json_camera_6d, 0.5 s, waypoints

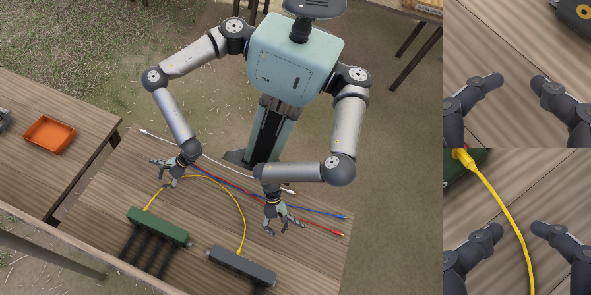R -259 149 1287, -62 58 53, -47 -81 34, 26, tips 0 -23 145, 23 102 129, 0 21 147, -23 102 130. L 233 347 1207, 18 91 37, -97 24 -10, 26, tips 0 22 145, 23 -102 130, 0 -21 147, -23 -99 132. Base. Camera 2148, 6 -50 -86
{"right": {"position": [-0.259, 0.149, 1.287], "rotation": [-0.626, 0.039, -0.779, -0.471, -0.815, 0.338], "gripper": 0.026, "thumb": [0.000, -0.023, 0.145], "index": [0.023, 0.102, 0.129], "middle": [0.000, 0.021, 0.147], "ring": [-0.023, 0.102, 0.130]}, "left": {"position": [0.233, 0.347, 1.207], "rotation": [0.178, 0.338, -0.924, -0.967, 0.235, -0.100], "gripper": 0.026, "thumb": [0.000, 0.022, 0.145], "index": [0.023, -0.102, 0.130], "middle": [0.000, -0.021, 0.147], "ring": [-0.023, -0.099, 0.132]}, "base": [0.000, 0.000, 0.000]}

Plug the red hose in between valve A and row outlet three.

{"right": {"position": [-0.186, 0.077, 1.347], "rotation": [-0.794, -0.342, -0.503, 0.085, -0.881, 0.465], "gripper": 0.025, "thumb": [0.000, -0.023, 0.145], "index": [0.023, 0.102, 0.130], "middle": [0.000, 0.021, 0.147], "ring": [-0.023, 0.103, 0.129]}, "left": {"position": [0.397, 0.334, 1.240], "rotation": [0.561, 0.128, -0.818, -0.677, 0.639, -0.364], "gripper": 0.026, "thumb": [0.000, 0.023, 0.145], "index": [0.023, -0.102, 0.130], "middle": [0.000, -0.021, 0.147], "ring": [-0.023, -0.103, 0.129]}, "base": [0.000, 0.000, 0.000]}
